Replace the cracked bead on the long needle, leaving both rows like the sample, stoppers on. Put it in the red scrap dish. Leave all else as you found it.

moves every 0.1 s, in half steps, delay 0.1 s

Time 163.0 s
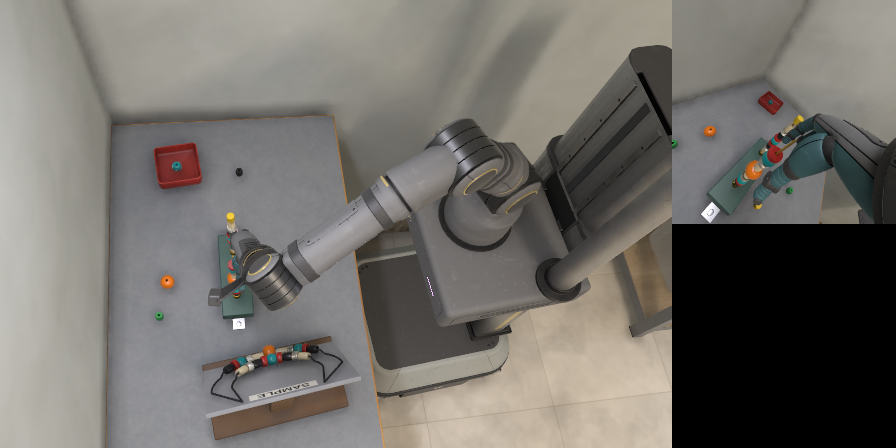C565 R481756344486599496477500597043t513500605i513574605m505537562e559683360

R534514567498500514500t500503498i500487500
R510534596495500522500t500507499i500495500
R498548611495500526500t500510500i500495500
R492554622492500527500t500511500
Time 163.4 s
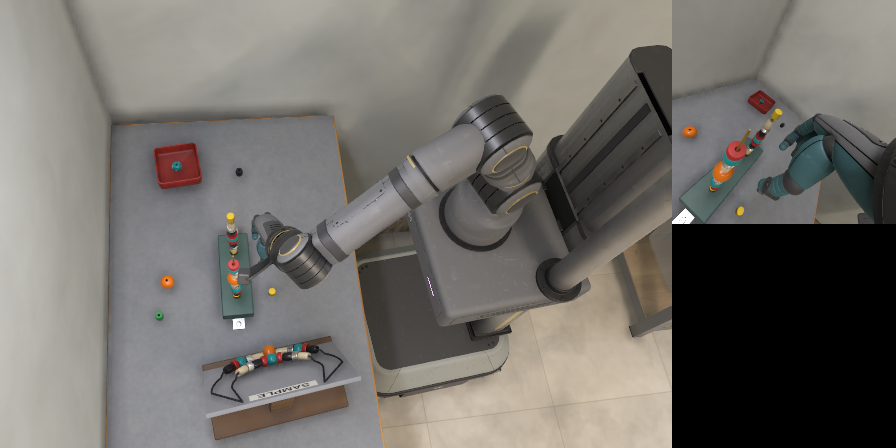C565 R487758356477597495477500597029t513508604i513562605m505537562e568675368

R492556624492500527500t500501500i500498500
R492556626492500529500t500504500i501493499m500500499
R492556626494500529500t500502500i500499500m500499500
R492558624494500529500t500505500
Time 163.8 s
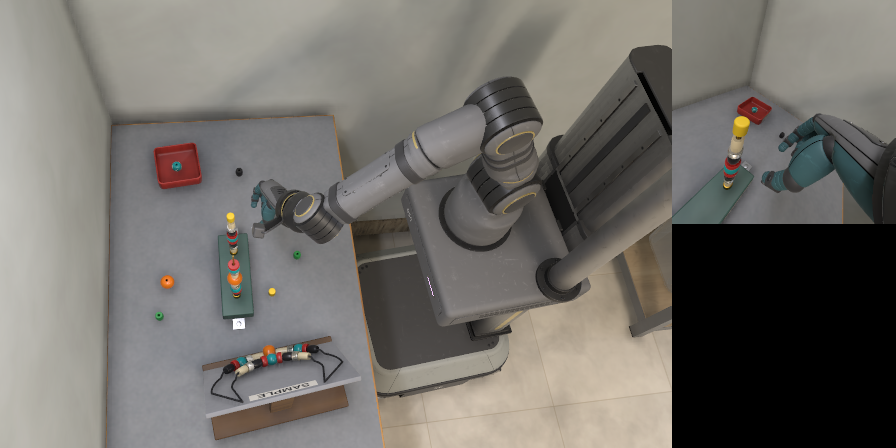C565 R486768378461591490477500597020t513514605i513557605m505537562e569674372

R492558624494500529500t500501500
R492558624492500529500t500504499i500497499m500500499
R492558624492500527500t500502500i500501500m500501500
R490562612493500525500t500502500
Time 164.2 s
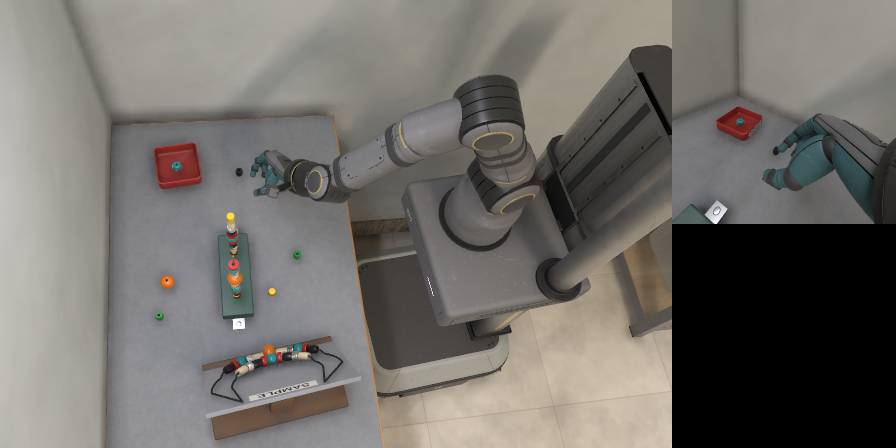C565 R484776397447584488477499597017t513517604i513558605m505536562e564676373

R488566593495500524500
R486562561496500518500
R486550530
R491532509
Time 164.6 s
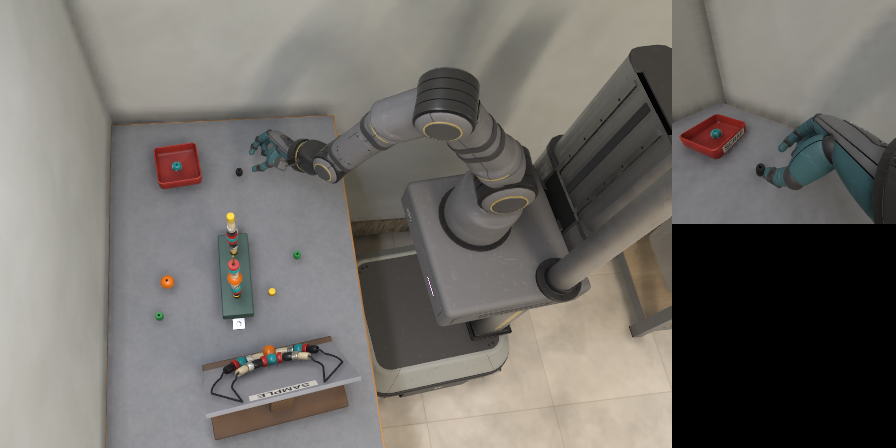C565 R482789415436575485477500597016t513519604i513559605m505537562e550686382

R494514501500498502500
hold
hold
hold
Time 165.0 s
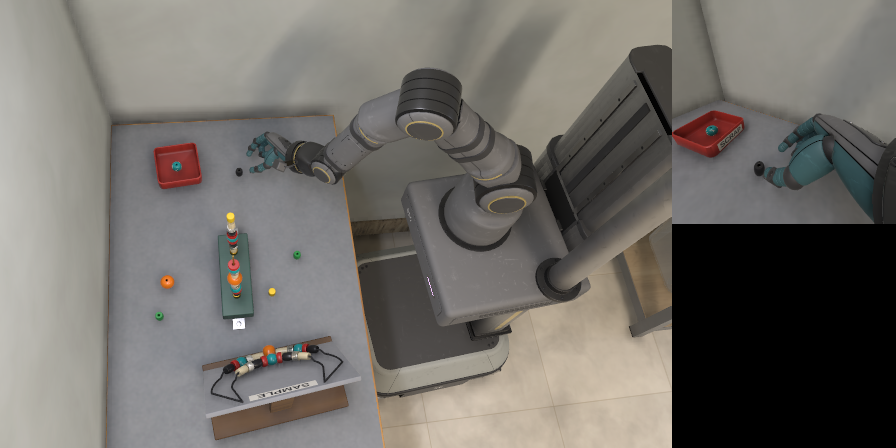C565 R481791415435574484476500597016t513519604i513559605m505537562e548687383

R492504497
R485510494
R471524488
R465534487
